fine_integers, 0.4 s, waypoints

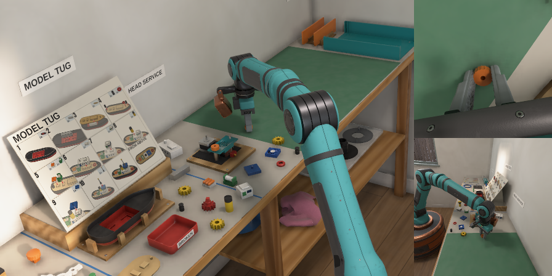R 951 -176 19, 0 0 -100, -90 43 0, 24. Camera -713 708 1051, 80 -35 -49, -46 -88 -12
95102,-17648,1947,16828,-26510,-38,2447

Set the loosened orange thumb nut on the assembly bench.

95064,-17655,1539,16009,-27009,-58,1993
